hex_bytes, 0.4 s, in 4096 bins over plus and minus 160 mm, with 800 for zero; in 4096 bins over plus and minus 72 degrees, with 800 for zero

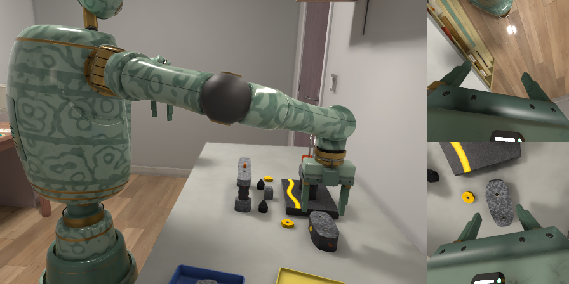R 276 344 669, 1 100 1, 99 0 -15, 75. L -218 239 1285, 0 100 0, -67 0 74, 110. Base. Camera 422, 1 26 96, 100 -2 0

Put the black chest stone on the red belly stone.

7FD81A82B8047F97F2505800800800800800800000800800800
